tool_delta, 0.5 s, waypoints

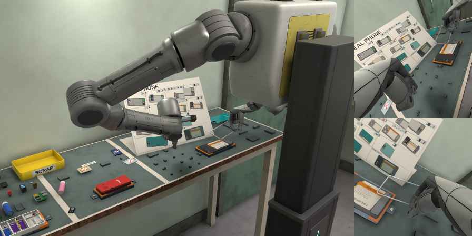R 291 651 1494, -13 98 -11, -63 0 77, 0, tips 19 45 124, 20 56 124, 7 49 68, -11 46 60. L -1 607 1226, 9 99 7, 13 6 -99, 0, tips 23 -48 87, 19 -52 135, 6 -47 80, -11 -43 72. Base. Camera 697, 1 37 93, 100 -2 0

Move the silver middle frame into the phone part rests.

R398548484500500500501t502518491i502484491m500500501r500500500 L457522488494489487500t500500501i500499500m500500500r500500500 B500500500
